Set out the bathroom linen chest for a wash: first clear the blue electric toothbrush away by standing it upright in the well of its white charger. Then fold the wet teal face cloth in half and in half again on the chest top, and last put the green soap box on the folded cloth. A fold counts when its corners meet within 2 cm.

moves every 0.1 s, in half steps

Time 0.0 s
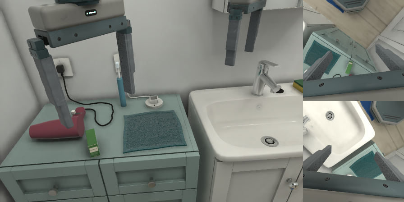C531 R558553398500600500433500425128e636465368 L472549332500600500434500425128e424492262

R501498496 L499498497
R501498498
R503498499
R505500506502502501500
R508502513503502502500
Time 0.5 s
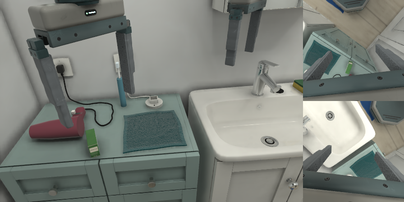C531 R559554398500600500433500426128e636465368 L472549332500600500434500425128e424492262

R511504520504504505500e519526508
R515504527505506506500e525536510
R517508536507508507500e534548511
R519512542509508508500e534554511
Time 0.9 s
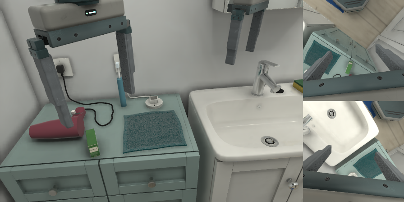C531 R561555403497600502431499428128e640469369 L472549332500600500434500425128e424492262

R522516549510510510500e538562512
R524520553510510510500e540570513 L501498496
R524526557509512511500e541578514
R524532560509512511500e538586516
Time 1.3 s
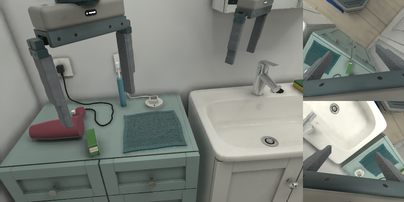C531 R565558412491599508427499432128e647480370 L472549332500600500434500425128e424492262

R522538564511514512500e534596518
R518544566511514512500e530608520
R512552567511516512500e523618523
R505558567511516512500e515624525
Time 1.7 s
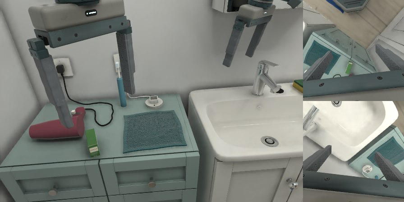C531 R567566423485598513422497437128e652496373 L472549332500600500434500425128e423492262

R498564567511516512500e507632525
R487568564512514511500e497634525
R475570561512514511500e485642529
R463574557512512511500e470642530
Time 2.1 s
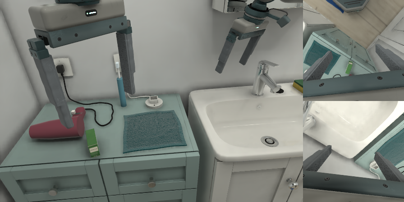C531 R565576433480596520418495443128e653515376 L472549332500600500434500425128e423492262

R451574554512512511500e455646530
R434572550510510510500e440644531
R418568545510510510500e425640531
R404564541510510510500
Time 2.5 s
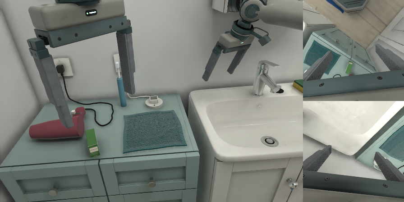C531 R556588441476594526415493448128e646537381 L472549332500600500434500425128e423492262

R390558536512508508500
R379550528512506508500
R368538523514504507500
R361528516514504507500
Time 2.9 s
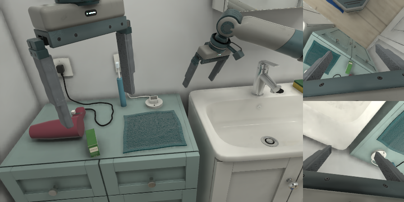C531 R537597446474591532413492451128e630554385 L472549332500600500434500425128e423492262

R355516510514502507500
R351506505515502506500
R349494498515500506500
R349484494517500504500
